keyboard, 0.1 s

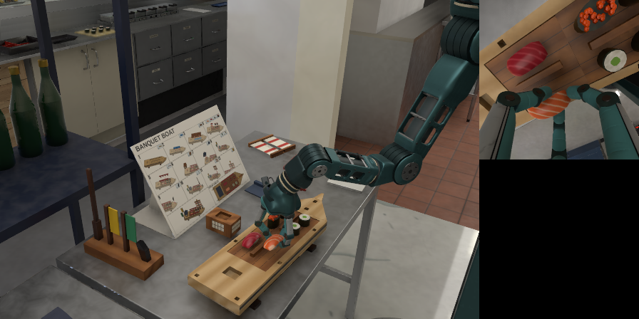R 117 720 945, 0 100 -1, 99 0 -13, 27, tips 0 -21 152, 19 11 152, -20 11 152. Base. Camera 831, 1 46 89, 100 -2 0

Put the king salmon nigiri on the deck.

> d1 f2 i1 q1 x15
